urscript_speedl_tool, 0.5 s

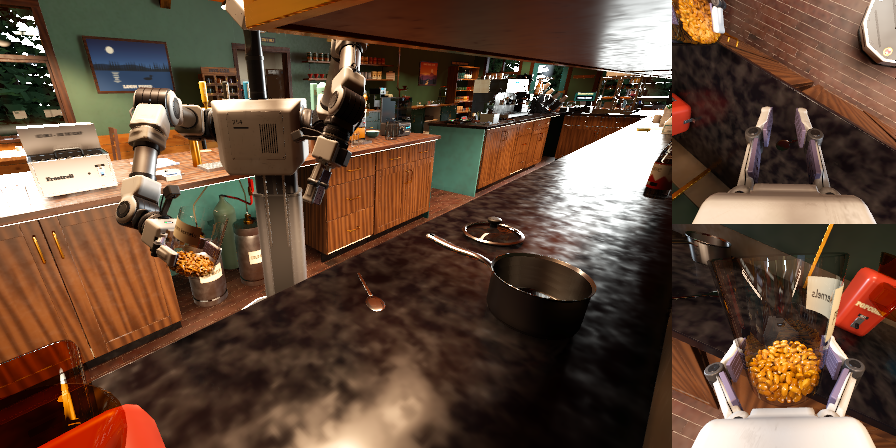R -279 296 553, 80 22 -56, -47 -33 -82, 88. L -57 228 714, -37 90 -24, 34 37 86, 30. Camera 434, -1 39 92, 100 2 0

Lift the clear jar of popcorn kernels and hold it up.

speedl(in_tool([0.010, 0.033, 0.002, -0.01, -0.26, -0.46]), a=5) # right
rq_move(48) # right
speedl(in_tool([-0.042, 0.089, -0.024, -0.21, -0.21, 1.03]), a=5) # left
rq_move(175) # left
